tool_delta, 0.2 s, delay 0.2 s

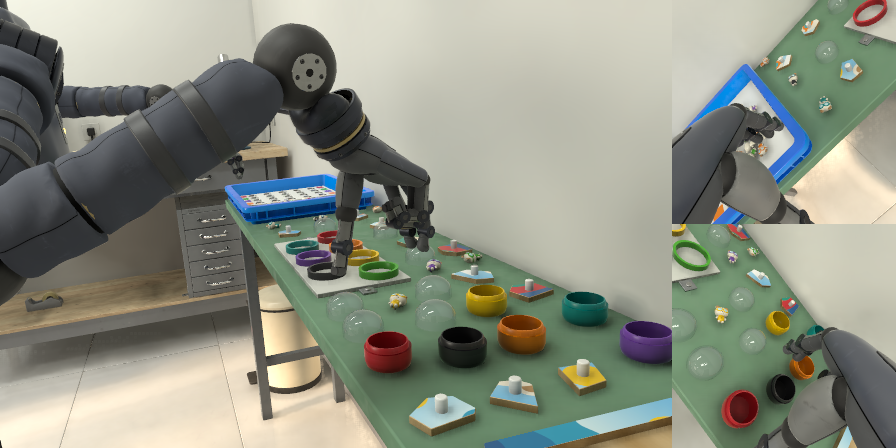R 36 166 580, 0 100 0, 77 0 64, 96, tips 15 -12 123, 23 106 124, 6 106 125, -10 40 66, -22 39 60. L -315 166 1362, 0 100 0, -100 0 -9, 96, tips 15 12 123, 21 -106 124, 4 -106 125, -13 -107 122, -28 -104 102. Base. Camera 301, -2 22 97, 100 8 0

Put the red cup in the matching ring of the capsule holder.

R500500522500500500482t500513501i500485501m500487500r500500500l500501501 L500500500
